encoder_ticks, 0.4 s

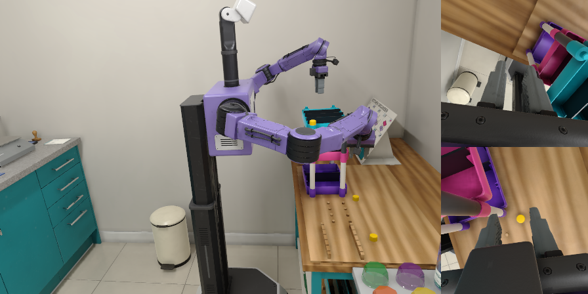R joints 80 42 97 96 -61 -74 -10, 540 -55 1037, 8 53 -85, 99 -16 -1, 41. L joints 115 74 91 106 -18 -145 -74, 440 361 1218, 0 -1 -100, 24 -97 1, 25. Torso joints 836. Base. Camera 232 -1342 1550, -17 93 -33, 98 15 -9
2955,2523,3149,3140,1357,1211,1930,41,3352,2885,3081,3253,1840,404,1209,25,836,0,0,2048

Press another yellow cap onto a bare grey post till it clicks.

2822,2487,3113,3063,1239,1347,1814,41,3351,2885,3081,3253,1839,405,1208,25,836,0,0,2048
